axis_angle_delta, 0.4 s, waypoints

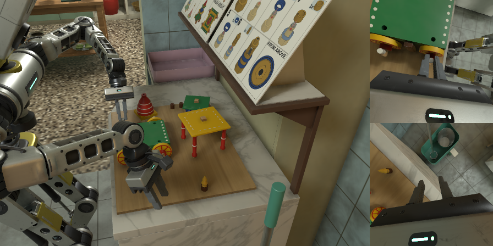R 486 -363 146, 31 -14 -94, -42 -91 0, 36. L 358 121 91, 6 -57 -82, -100 -10 0, 12. Base. Camera 491 -916 775, 9 81 -58, 99 -12 -1

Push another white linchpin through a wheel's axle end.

right position: 0.0 0.1 0.0
left position: 0.0 0.0 -1.0; rotation: 0.02 0.98 0.18 0.5; gripper: 0.0
base: 0.0 0.0 0.0
